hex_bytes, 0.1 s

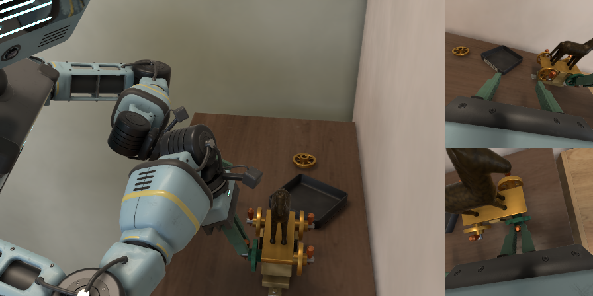R 31 669 788, 42 91 -6, -14 0 -99, 11. L -1 656 978, 90 42 -12, -14 0 -99, 72. Base. Camera 761, 0 51 86, 100 0 0

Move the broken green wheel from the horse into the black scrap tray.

80B8007E9800800800F0E800800800800800800587800800800
